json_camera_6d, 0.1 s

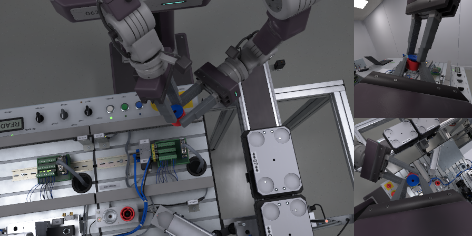R -9 -20 832, 27 55 79, -24 83 -50, 39. L 5 -6 857, -76 62 -16, -58 -56 60, 39. Camera 1114, 0 -27 -96
{"right": {"position": [-0.009, -0.020, 0.832], "rotation": [0.932, 0.051, -0.359, -0.239, 0.830, -0.503], "gripper": 0.039}, "left": {"position": [0.005, -0.006, 0.857], "rotation": [-0.283, -0.549, -0.786, -0.580, -0.555, 0.596], "gripper": 0.039}}

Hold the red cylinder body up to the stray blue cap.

{"right": {"position": [-0.009, -0.020, 0.832], "rotation": [0.932, 0.051, -0.358, -0.239, 0.830, -0.503], "gripper": 0.029}, "left": {"position": [0.005, -0.006, 0.857], "rotation": [-0.282, -0.550, -0.786, -0.580, -0.555, 0.596], "gripper": 0.000}}
